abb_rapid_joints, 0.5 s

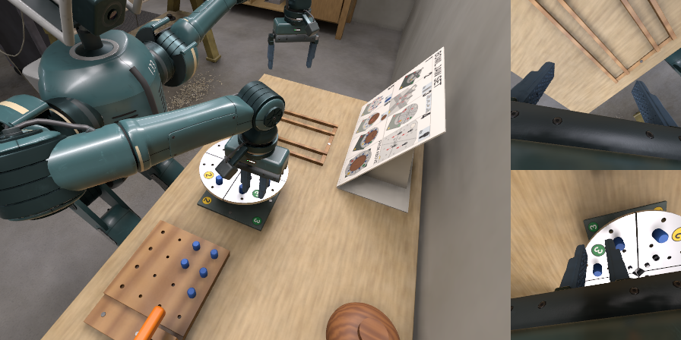R joints 124 23 -110 90 -59 85 -30, 461 -83 144, 0 0 -100, -100 0 0, 25. L joints 149 65 -125 105 -63 104 158, 380 349 203, 0 1 -100, -84 -54 -1, 106. Torso joints 256. Base. Camera 592 -429 617, -24 62 -75, 91 41 5
T_ROB_R: MoveAbsJ [123.8,23.3,-110.3,90.5,-59.4,85.1,-29.8], vmax, fine, tool0;
T_ROB_R: g_MoveTo 25.5;
T_ROB_L: MoveAbsJ [149.0,64.8,-124.8,104.9,-63.5,103.9,158.3], vmax, fine, tool0;
T_ROB_L: g_MoveTo 106.2;
Set_torso [256.2];
Set_base [0.0,0.0,0.0];

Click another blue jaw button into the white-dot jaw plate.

T_ROB_R: MoveAbsJ [125.5,44.2,-115.8,104.4,-66.0,84.8,-36.7], vmax, fine, tool0;
Set_base [-0.1,0.0,0.0];
